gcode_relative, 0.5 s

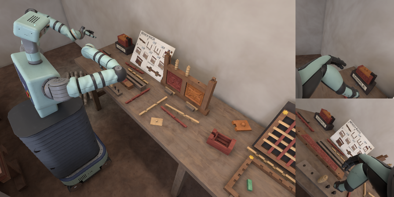R 446 -10 223, -1 0 -100, 100 0 -1, 41, tips 13 12 104, 20 66 105, 5 66 106. L 562 340 301, 83 -23 -50, -26 -96 0, 70, tips 13 2 104, 20 -80 105, 6 -80 105. Base. Camera -20 -1016 1001, 45 52 -72, 75 -66 0

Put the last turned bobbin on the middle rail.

T1 G91 G1 X18.2 Y-1.5 Z-64.2 A0.0 B0.0 C0.0 S41.4
T2 G91 G1 X0.0 Y0.0 Z0.0 A0.0 B0.0 C0.0 S69.7
